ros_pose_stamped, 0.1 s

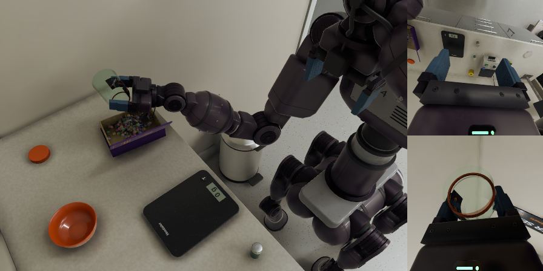R 690 -524 175, 83 -50 22, 54 82 -17, 71. L 459 -23 442, 0 0 -100, 0 100 0, 94. Camera 898 163 841, -38 -48 -79, -79 61 0
right_pose: {position: {x: 0.6904, y: -0.5236, z: 0.1754}, orientation: {x: 0.115, y: 0.613, z: -0.274, w: 0.732}}
right_gripper: {position: 0.0709}
left_pose: {position: {x: 0.4590, y: -0.0229, z: 0.4418}, orientation: {x: 0.000, y: -1.000, z: 0.001, w: 0.000}}
left_gripper: {position: 0.0940}

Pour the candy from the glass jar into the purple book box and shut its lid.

right_pose: {position: {x: 0.6908, y: -0.5231, z: 0.1758}, orientation: {x: 0.114, y: 0.613, z: -0.274, w: 0.732}}
right_gripper: {position: 0.0550}
left_pose: {position: {x: 0.4589, y: -0.0226, z: 0.4418}, orientation: {x: 0.000, y: -1.000, z: 0.001, w: 0.000}}
